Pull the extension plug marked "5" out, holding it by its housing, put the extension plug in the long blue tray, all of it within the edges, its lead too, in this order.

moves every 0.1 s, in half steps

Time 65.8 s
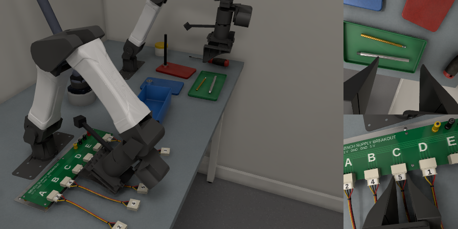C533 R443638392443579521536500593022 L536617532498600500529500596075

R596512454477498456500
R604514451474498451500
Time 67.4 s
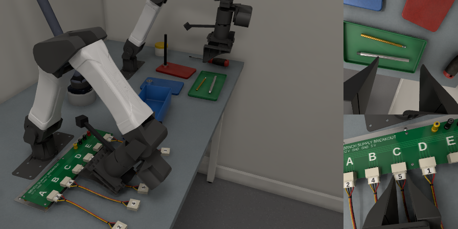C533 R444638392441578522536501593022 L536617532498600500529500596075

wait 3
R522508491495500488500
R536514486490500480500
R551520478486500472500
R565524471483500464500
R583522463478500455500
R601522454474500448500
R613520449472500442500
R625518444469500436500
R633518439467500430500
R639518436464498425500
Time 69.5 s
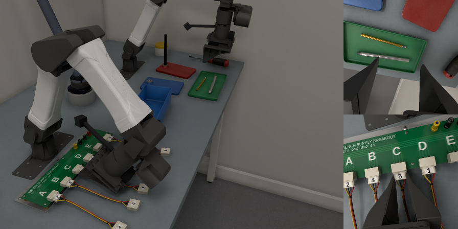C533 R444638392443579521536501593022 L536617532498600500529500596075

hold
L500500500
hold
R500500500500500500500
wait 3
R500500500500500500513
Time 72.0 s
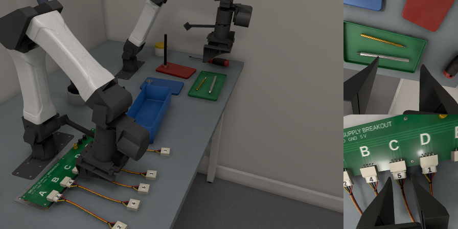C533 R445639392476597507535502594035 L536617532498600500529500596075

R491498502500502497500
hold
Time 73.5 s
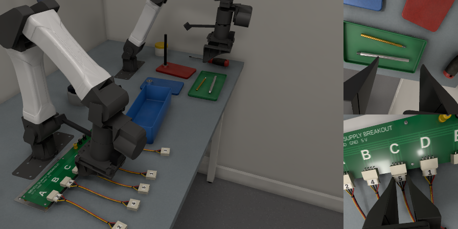C533 R445639392479597507536501593022 L536617532498600500529500596075

R667508419464498425500
R702504404458498412500
R732494390451498398500
R759486378446498387500
R777480371444498381500
R791478366442498377500
R798476362442498374500
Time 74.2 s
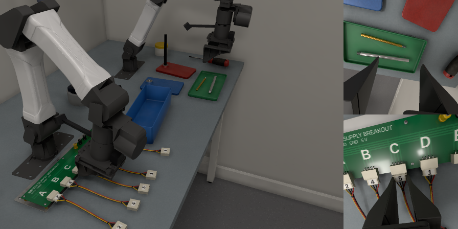C533 R446639392480598506536501593022 L536617532498600500529500596075

R803476361
R801478359
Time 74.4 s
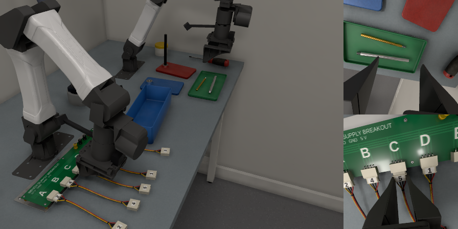C533 R449639390484599505536501593022 L536617532498600500529500596075

R775480372448498386500
R636480439474498445500
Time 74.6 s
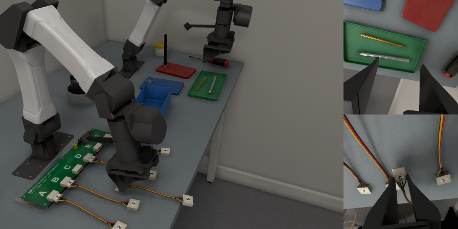C533 R478637376525596485537505593022 L536617532498600500529500596075

hold
hold
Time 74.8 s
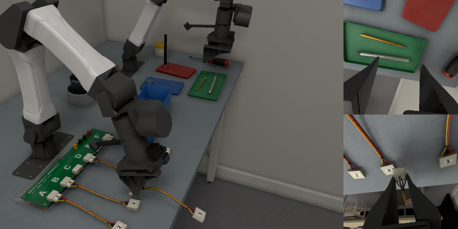C533 R482636374530594482537506593022 L536617532498600500529500596075

hold
hold
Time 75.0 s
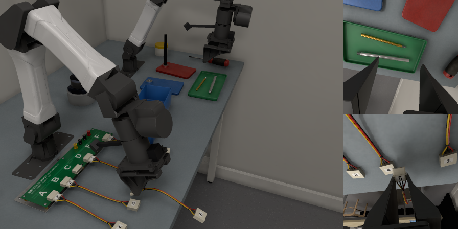C533 R483636374531593482537506593022 L536617532498600500529500596075

hold
hold
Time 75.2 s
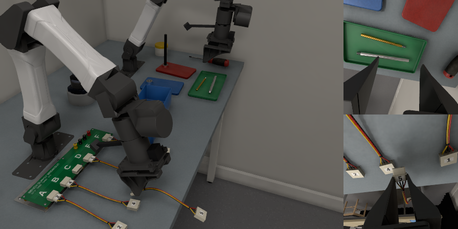C533 R483636374531593482537506593022 L536617532498600500529500596075

hold
hold
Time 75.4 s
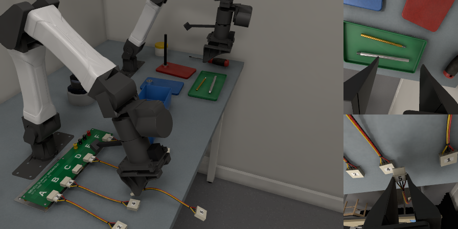C533 R483636374531593482537506593022 L536617532498600500529500596075

hold
hold
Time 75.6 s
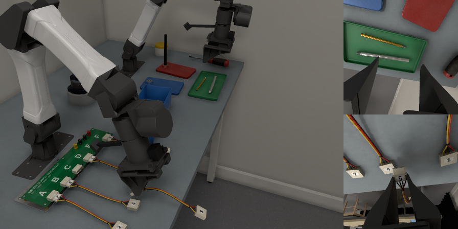C533 R483636374531593482537506593022 L536617532498600500529500596075

hold
hold
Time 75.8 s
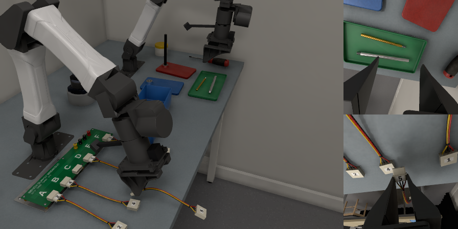C533 R483636374531593482537506593022 L536617532498600500529500596075

hold
hold
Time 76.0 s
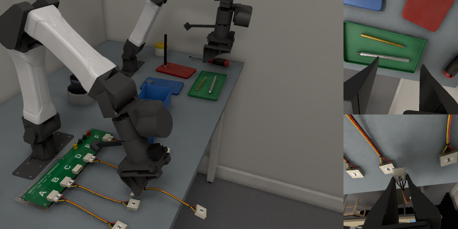C533 R483636374531593482537506593022 L536617532498600500529500596075

hold
hold
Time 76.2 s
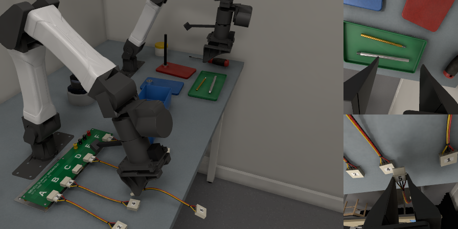C533 R483636374531593482537506593022 L536617532498600500529500596075

R503502506501498499500
R502482511504492502500
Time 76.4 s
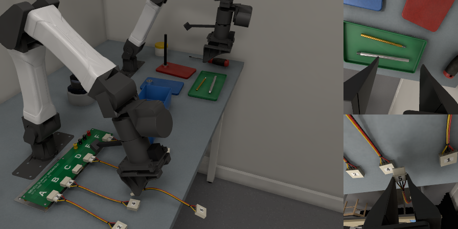C533 R483636374532593482537506593022 L536617532498600500529500596075

R501458518505484506500
R502426526508476509500
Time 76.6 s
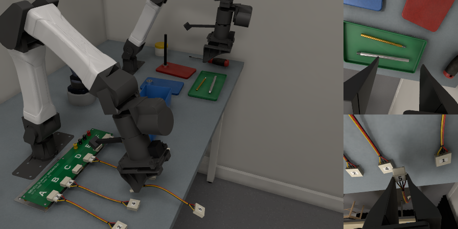C533 R483633376530594485532505595022 L536617532498600500529500596075

R503408533507470510500
R501414540505464509500
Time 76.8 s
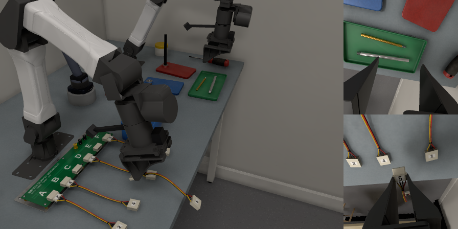C533 R483625379527596491523503597022 L536617532498600500529500596075

R499432547505462506500
R497452551504460504500
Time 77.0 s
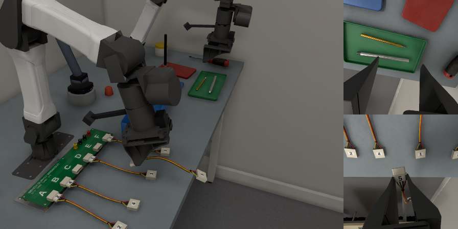C533 R482618383525597496510502600022 L536617532498600500529500596075

R499462552503460503500
R499472552500460500500
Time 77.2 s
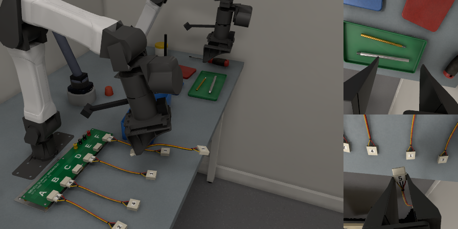C533 R482615388523597501496500600022 L536617532498600500529500596075

R499480555501460499500
R497486557500460497500
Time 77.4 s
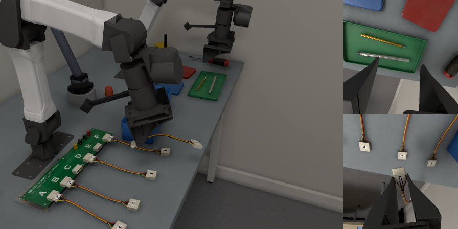C533 R482613392523597503486500599022 L536617532498600500529500596075

R496492558500462497500
R494494559501462499500
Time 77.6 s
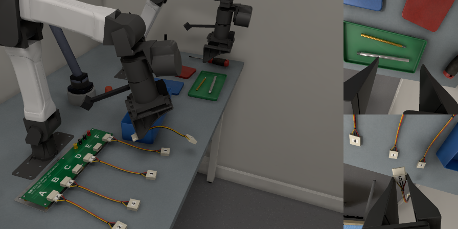C533 R482612399523597507469500595022 L536617532498600500529500596075

R496494558501460499500
R496494558500460500500
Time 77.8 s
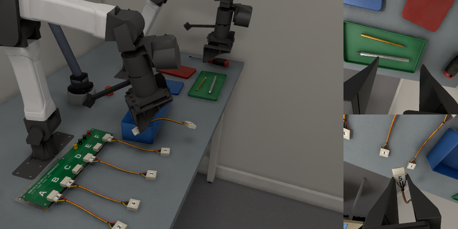C533 R482612403523597510460500592022 L536617532498600500529500596075

R494496556500460500500
R494498556500460500500
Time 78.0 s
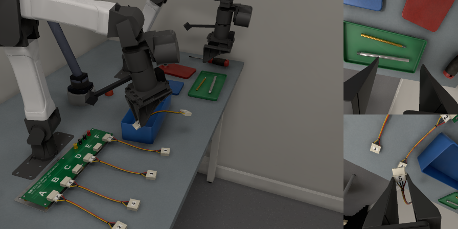C533 R481611409521597513448500585022 L536617532498600500529500596075

R494498556501460499500
R493498555501460499500
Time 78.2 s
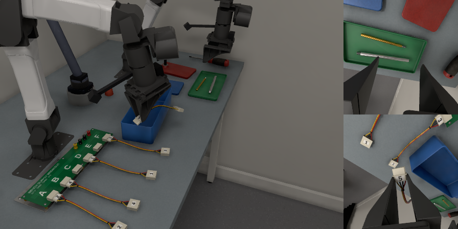C533 R481611416519597517434500575022 L536617532498600500529500596075

R492498556501460499500
R493496558500460497500
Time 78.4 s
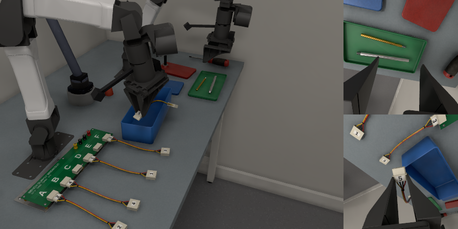C533 R480611421517597519424500565022 L536617532498600500529500596075

R494496556501462499500
R494496556500460500500
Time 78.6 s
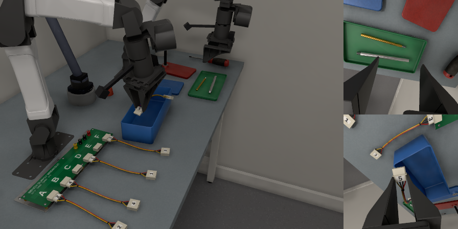C533 R480611427514597522416500555022 L536617532498600500529500596075

R497496554500462500500
R499496552501464499500
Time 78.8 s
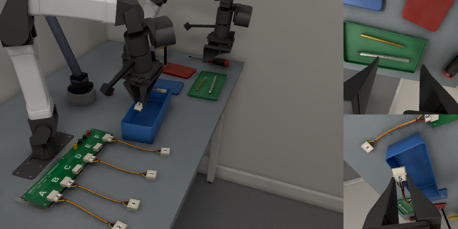C533 R479610432511597523410500543022 L536617532498600500529500596075

R498496545501468499500
R498496534500476500500
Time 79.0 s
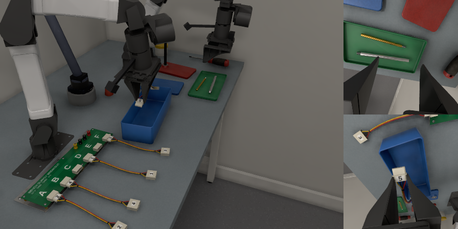C533 R479610437509596525406500533022 L536617532498600500529500596075

R500498524500484500500
R502498514
